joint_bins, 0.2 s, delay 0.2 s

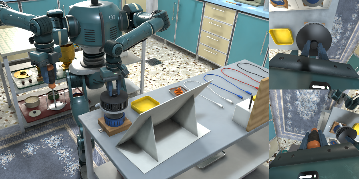R joints 134 51 -125 91 -64 91 -6, 471 -317 315, 0 1 -100, -61 80 1, 29. L joints 106 1 -107 76 -71 78 -109, 469 -55 191, 1 0 -100, 1 -100 0, 26. Torso joints 399. Base. Camera 1437 -393 822, -78 35 -51, 40 92 2

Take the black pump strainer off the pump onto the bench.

128 128 128 128 128 128 128 0 134 129 134 126 133 136 126 0 128 128 128 128
